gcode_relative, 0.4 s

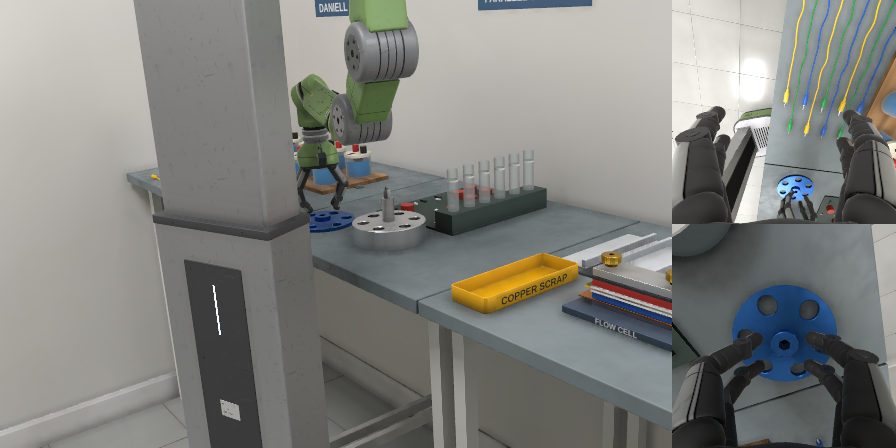R 311 131 46, 0 0 -100, -73 68 -1, 46, tips 18 -31 147, 18 32 146, -18 32 146, -18 -32 146. L 339 528 202, 0 0 -100, 98 -21 0, 126, tips 18 74 147, 18 -74 147, -18 -74 147, -18 74 147. Base. Camera -1033 -928 508, 76 58 -29, 58 -81 -8

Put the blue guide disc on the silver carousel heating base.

T1 G91 G1 X-0.4 Y-0.1 Z-21.3 A0.0 B0.0 C0.0 S12.5
T1 M100 (thumb) 0.0 9.7 0.1
T1 M100 (index) 0.0 -12.9 0.1
T1 M100 (middle) 0.0 -12.9 0.1
T1 M100 (ring) 0.0 12.9 0.1
